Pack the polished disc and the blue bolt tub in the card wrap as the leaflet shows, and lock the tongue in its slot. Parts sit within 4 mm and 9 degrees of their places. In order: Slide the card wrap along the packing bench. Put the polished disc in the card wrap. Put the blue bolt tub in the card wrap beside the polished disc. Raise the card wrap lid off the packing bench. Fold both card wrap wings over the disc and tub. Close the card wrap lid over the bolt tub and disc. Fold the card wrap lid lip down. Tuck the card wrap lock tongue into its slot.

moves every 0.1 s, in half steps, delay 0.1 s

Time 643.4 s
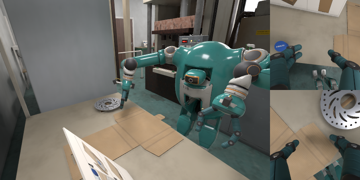C522 R479595431477597494509508599090t500447646i512547646m488562647e488553506 L565585341454586476437488577071t500544645i512456647m488456647e662552338

R445492528498534493500t500502500m500490500
R444492529498534490500t500502500m500490500
R444494529498534490500t500502500m500495500
R444494529498534490500t500501500i500499500m500499500
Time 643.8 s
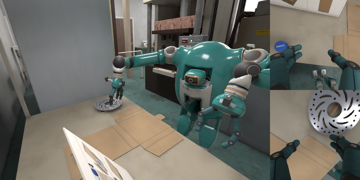C522 R467593437483599498535508593083t500449645i512548647m488550647e488551510 L565585341454586476437488577071t500544645i512456647m488456647e662552339

R444496529498534490500t500510500i500491500m500492500
R443496528498534493500t500502500i500501500m500499500
R443498528498534493500t500506500i500496500m500494500
R445498528500534492500t500497500i500504500m500502500
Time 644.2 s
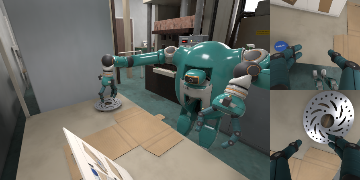C522 R455592443490600500558506581074t500454645i512544647m488546647e488550511 L565585341455586476437488577071t500544645i512456647m488456647e662552338

R444502529498534490500t500497500
R445508528497534492500
R450516527498534493500
R462516519500526494500
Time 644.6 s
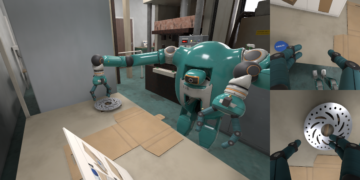C522 R443593450498600500578502563078t500452645i512547647m488547647e487549509 L565585341455586476437488577071t500544645i512456647m488456647e662552338

R483510509500512497500
hold
hold
hold
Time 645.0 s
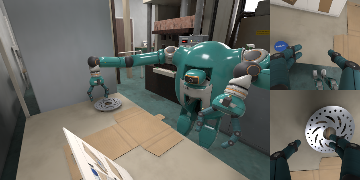C522 R439595451500600500583500556078t500452645i512547647m488547647e487549507 L565585341455586476437488577071t500544645i512456647m488456647e662552338

hold
hold
hold
R500498500
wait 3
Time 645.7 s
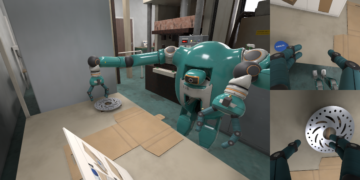C522 R439595452500600500583500556078t500452645i512547647m488547647e487549507 L565585341455586476437488577071t500544645i512456647m488456647e662552338

R500542494500492500500
R501578487500486500500
R501574490500490500500
R498546496
